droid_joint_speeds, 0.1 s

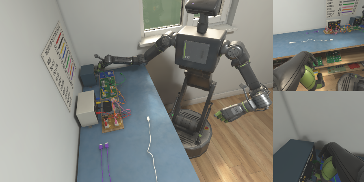R joints 2 44 40 76 -11 -78 111, 289 -807 88, 42 -46 -78, -75 -66 -1, 9, tips 18 31 106, 18 64 108, 7 44 74, -10 40 66, -21 39 60. L joints 7 40 14 114 85 -95 -3, 361 258 137, -29 -41 -86, -82 57 0, 15, tips 17 -26 107, 17 -68 108, 7 -44 74, -10 -40 66, -21 -39 60. Torso joints 426. Base. Camera 1125 267 898, -61 -47 -65, -55 83 -9

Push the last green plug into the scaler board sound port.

[-0.42, -0.22, 0.36, 0.74, 0.06, -0.34, -0.15, 0.91, 0.000, 0.000, 0.000, 0.000, 0.000, 0.000, 0.000, 0.000, 0.000, 0.000, 0.000, 0.000, 0.000, 0.000, 0.000, -0.01, 0.00, 0.01, 0.00, 0.00, 0.00, 0.00, 0.84, 0.000, 0.000, 0.000, 0.000, 0.000, 0.000, 0.000, 0.000, 0.000, 0.000, 0.000, 0.000, 0.000, 0.000, 0.000, 0.000, 0.000, 0.000, 0.00]
